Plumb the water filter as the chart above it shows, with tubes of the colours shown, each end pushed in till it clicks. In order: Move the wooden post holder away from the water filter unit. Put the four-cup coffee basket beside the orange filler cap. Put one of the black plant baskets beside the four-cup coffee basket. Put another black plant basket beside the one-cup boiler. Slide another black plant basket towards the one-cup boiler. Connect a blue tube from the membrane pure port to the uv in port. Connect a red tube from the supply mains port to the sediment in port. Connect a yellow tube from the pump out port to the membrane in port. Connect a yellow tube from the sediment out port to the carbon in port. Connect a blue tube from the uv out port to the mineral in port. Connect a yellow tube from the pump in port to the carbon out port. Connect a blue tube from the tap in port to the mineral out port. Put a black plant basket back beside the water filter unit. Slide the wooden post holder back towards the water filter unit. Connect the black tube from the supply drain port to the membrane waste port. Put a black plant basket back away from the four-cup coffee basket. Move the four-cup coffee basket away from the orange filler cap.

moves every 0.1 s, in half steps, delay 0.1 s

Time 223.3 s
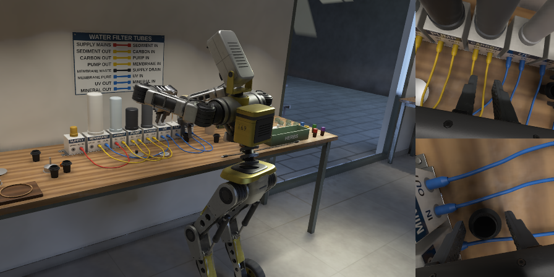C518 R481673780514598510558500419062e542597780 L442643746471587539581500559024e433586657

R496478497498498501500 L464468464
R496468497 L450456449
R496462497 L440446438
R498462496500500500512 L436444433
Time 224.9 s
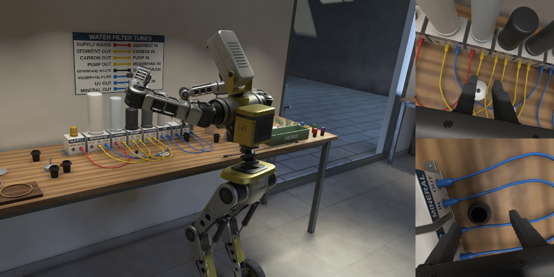C518 R482659777514599510559500419074e544590781 L411615714471587539581500559024e432581621

R500474500e496466497 L500474500e500470500
R500458500e499458498 L500460500e500458500
R500454500e500458500 L500454500e500456500
R500456500e500458500 L500456500e500458500
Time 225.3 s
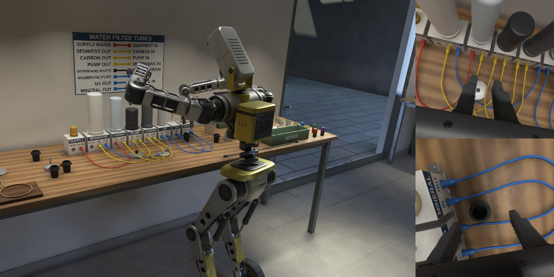C518 R482653777514599510559500419074e544583781 L411610714471587539581500559024e432576621

R500468500e497464499 L500468500e500464500
R500484500 L500486500
hold
L500500500
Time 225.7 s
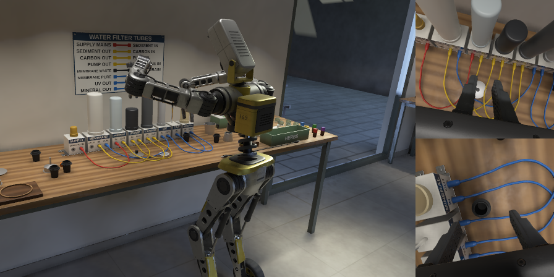C518 R482646777514599510559500419074e544576781 L411603714471587540581500559024e432569621

hold
hold
hold
B497500508
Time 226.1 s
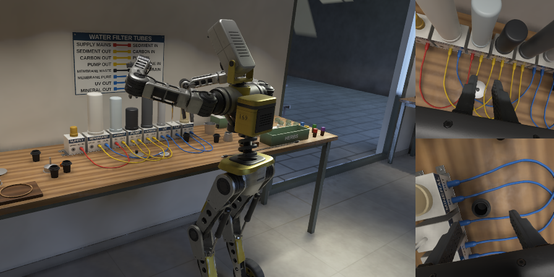C518 R482646777514599510559500419074e544576781 L411603714471587539581500559024e432569621

B490500523
L500500496 B481499540
R500498496502500499500 B475499553
R500498496 L502498495 B472499559
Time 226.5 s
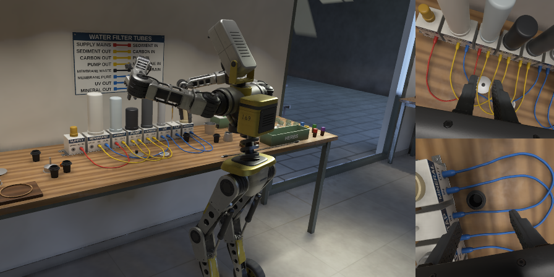C518 R478647770513599510564499423074e540576777 L411603702469587537577500564024e438569611

B473499558
B477498549
B484499534
R500502504 L498500505 B493500516
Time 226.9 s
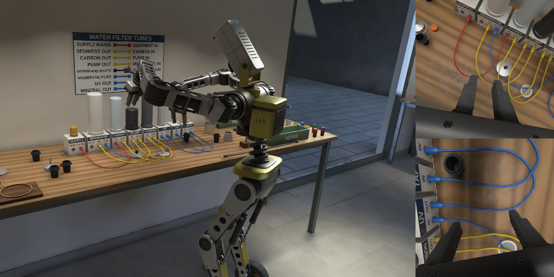C518 R470646748511598513576500435074e530576766 L417603669463587532565500576024e459569585

R500502504 L496502506
hold
hold
hold
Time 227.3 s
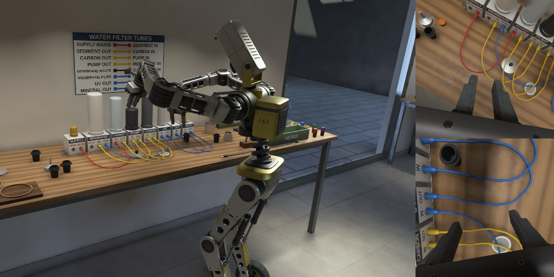C518 R469647745511598514578500438074e528576765 L418603665462587531563500578024e462569582

hold
hold
R513502505502502499500
R533506508505504496500
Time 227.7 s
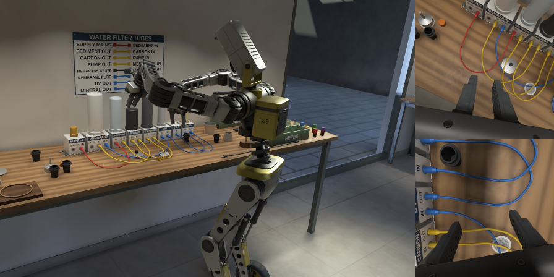C518 R469646745511598514578500438074e528576765 L418603665462587531563500578024e462569582

R558512514509508491500
R581516520513512489500
R597518526514512488500
R606518526515514486500
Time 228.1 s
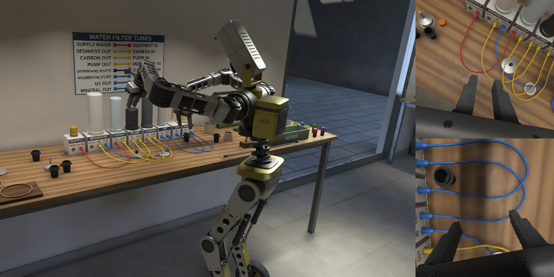C518 R481649748517597519574500433074e534575769 L418603665462587531563500578024e462569582

R609518527516514483500
R608520525515514481500
R608520525514516482500
R608518525514516482500e545500523
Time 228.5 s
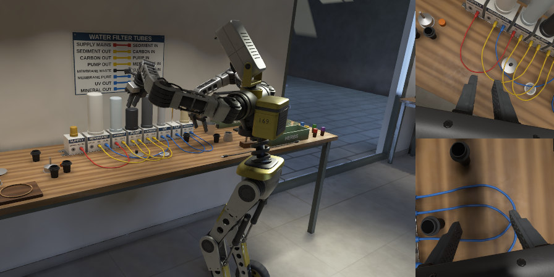C518 R505653754530591528567500426074e544575776 L418603665462587531563500578024e462569582

R608518525514514482500e540502518
R608518525514514482500e545508520
R608518525513514480500e545512518
R607518523511514481500
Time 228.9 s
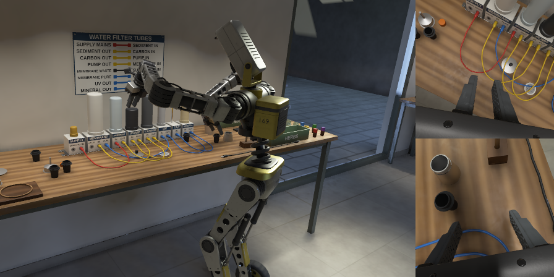C518 R526657759543584532559500419074e554576781 L418603665462587531563500578024e462569581

R602516521511514481500
R590516520510512484500e549524514
R565512515507510488500e546528513
R540506509503506492500
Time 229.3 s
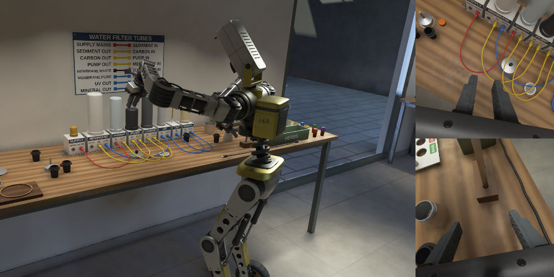C518 R551661765559574534550500413074e565580784 L418603665462587531563500578024e462569581

R518502505
R504500500
hold
hold
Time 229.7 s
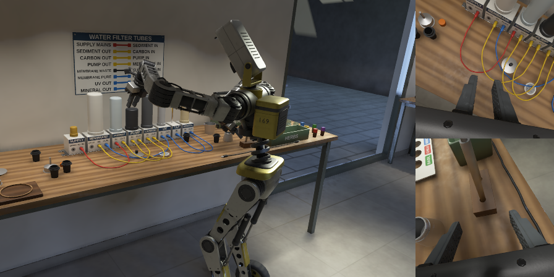C518 R557662766562571533547500412074e570583785 L418603665462587531563500578024e462569581

R507508505
R516518510502500499500
R528530515e529524506
R535538521e546538504 Le500502500
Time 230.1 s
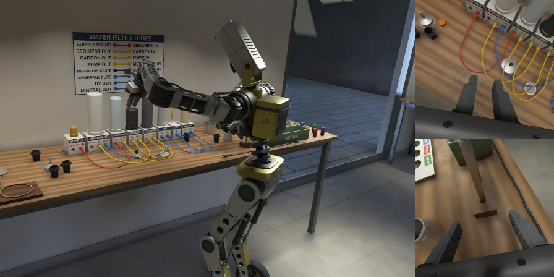C518 R559664767562571534547500412074e571584786 L418603665462587531563500578024e462569581

R536540523e548534503
R532536520e538522501
R530534516e533520499
R529532515e528520498
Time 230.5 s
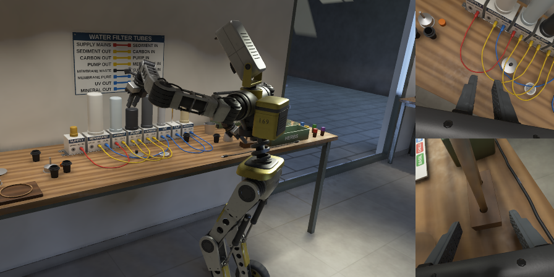C518 R566672772563570534547500412074e580591786 L418603665462587531563500578024e462569582

R524528513e526516498
R518520509e521512498
R509510505
hold
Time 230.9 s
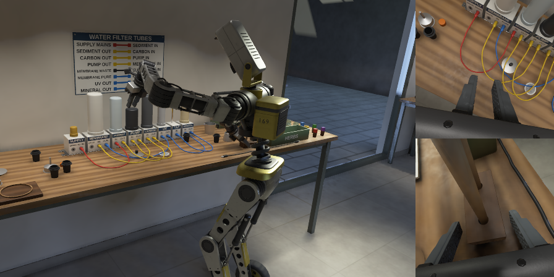C518 R572678775562570534547500412074e585594786 L418603665462587531563500578024e462569582

R500500500
R500500500500502500493
hold
R500500500500500500500
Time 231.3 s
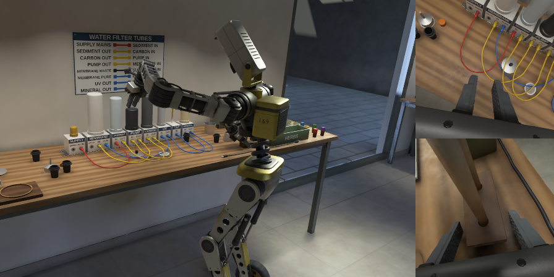C518 R572678775563570533547500411067e586595786 L418603665462587531563500578024e462569582

R500500500500500500493
hold
R500500500500500500493
hold
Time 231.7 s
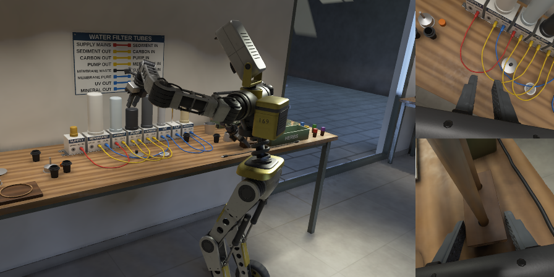C518 R572678775563570533546500411053e586595786 L418603665462587531563500578024e462569582

R500500500500500500493
hold
R500500500500500500493
hold
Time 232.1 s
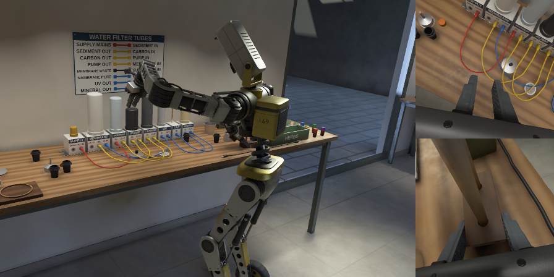C518 R572678775563570533546500411050e586595786 L418603665462587531563500578024e462569582

hold
R499494498500498500504
R499490498
R500484500
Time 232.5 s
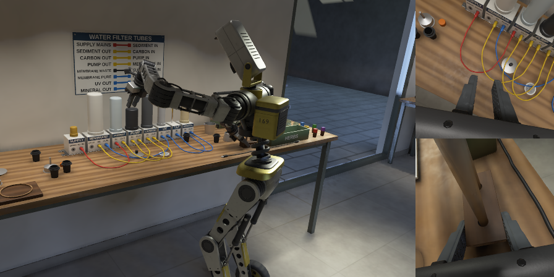C518 R572678775562571534547500412050e586594786 L418603665462587531563500578024e462569582

R500480500500500500500
R500480500
R500484500
R500490500
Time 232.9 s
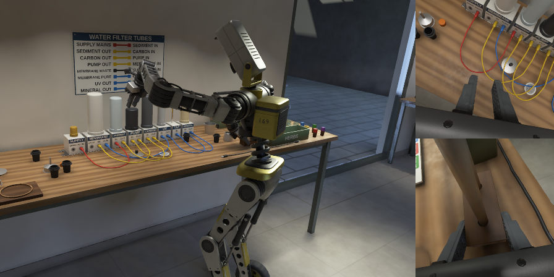C518 R572674775562571533547500412050e588593786 L418603665462587531563500578024e462569582

hold
hold
hold
R490500489499496498500
R478498477499490498500
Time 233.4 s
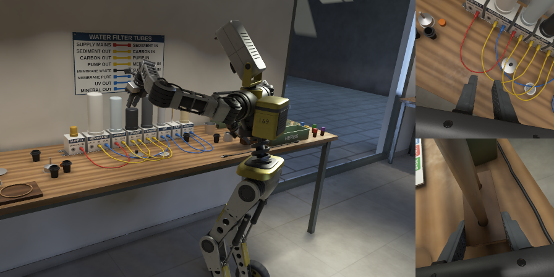C518 R572673774562571534548500412050e589593786 L418603665462587531563500578024e462569582

R460498464502484499500
R449498451502480499500
R444498445500476500500
R441498444500474500500
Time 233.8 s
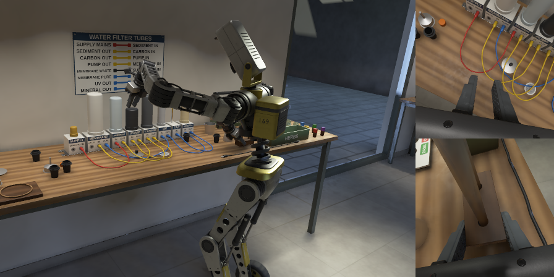C518 R562673765557570542559500419050e576595786 L418603665462587531563500578024e462569582

R441498444500474500500
R440498445499474498500
R441498444499474498500e407514465
R441498444500474500500e404502458
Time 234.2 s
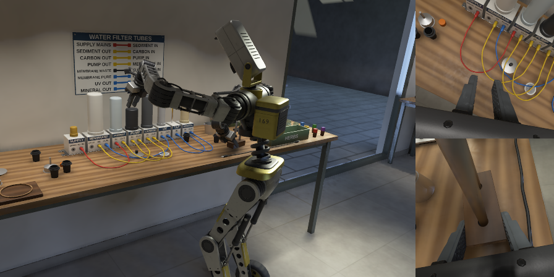C518 R551673755549570551572500431050e556600781 L418603665462587530563500578024e462569582

R442498446500472500500e402490450
R443498448500472500500e405482442
R447498450500472500500e420488441
R449498451500472500500e431488441
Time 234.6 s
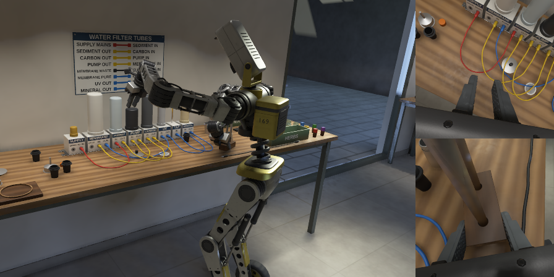C518 R537673741536571561587500450050e535599770 L418603665462587530563500578024e462569582

R450500453500472500500e436484438
R451500455500472500500e447488442
R454500456500472500500
R454498456500472500500e459488444
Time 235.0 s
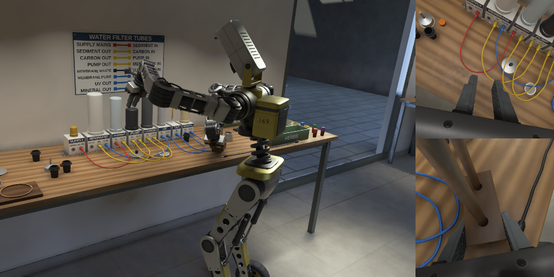C518 R526673731522571567595499470050e521597757 L418603665462587531563500578024e462569582

R454498456500472500500e459478440
R453500459500472500500e468486444
R454502460500472500500e476496452
R454502460500472500500
